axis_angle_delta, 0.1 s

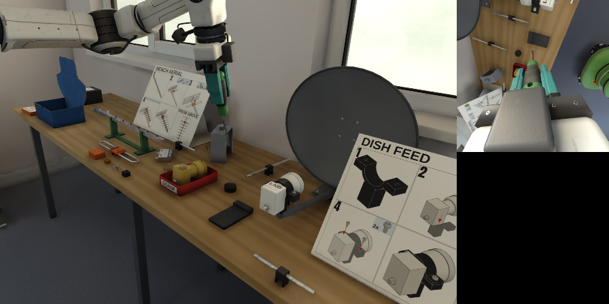R 761 -303 343, 20 -4 -98, -94 -27 -18, 33. Base. Camera 169 -772 526, 74 55 -39, 61 -79 2

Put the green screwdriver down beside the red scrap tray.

position: -2.3 4.6 -3.6; rotation: -0.30 -0.37 0.88 22.6; gripper: 0.0
base: 0.0 0.0 0.0
